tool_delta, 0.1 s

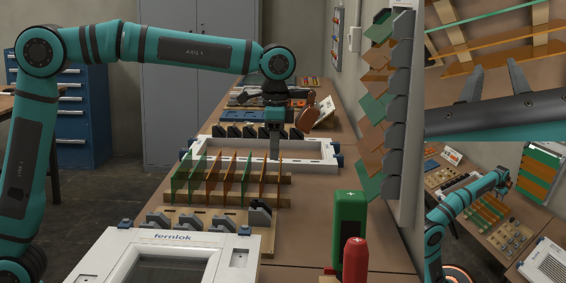R 152 369 1271, 0 100 1, 15 -1 99, 38. Base. Camera 483, 0 26 97, 100 1 0

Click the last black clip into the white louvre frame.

R508434499500500500500 B500500500
